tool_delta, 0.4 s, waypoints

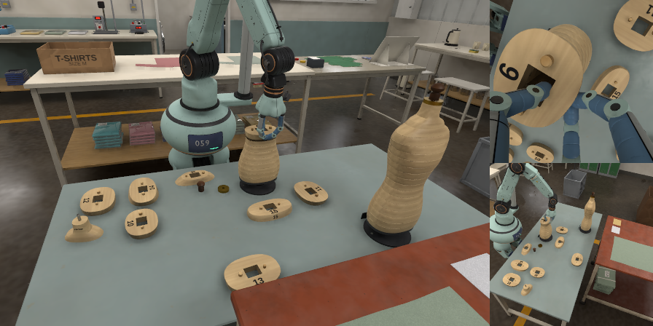R 87 407 911, -5 99 12, 34 13 -93, 16, tips 0 -33 146, 6 4 145, -6 4 144. Base. Camera 635, 2 49 87, 100 -3 0

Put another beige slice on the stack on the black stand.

R500502506500500501485t500526489i491482489m507484491 B500500500
